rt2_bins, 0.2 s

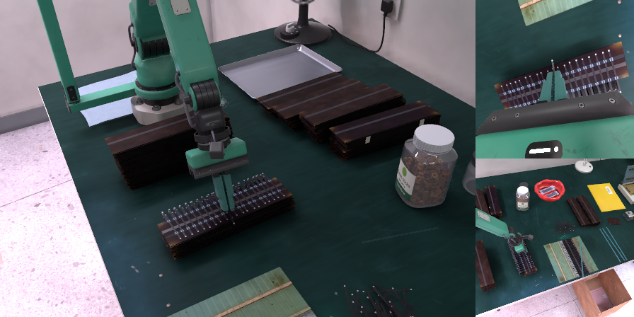R 513 -44 822, 39 -3 -92, -9 -100 0, 3. Camera 1144 -319 1467, -71 34 -61, 46 89 -4

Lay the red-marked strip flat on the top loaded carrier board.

0 124 129 127 128 129 129 255
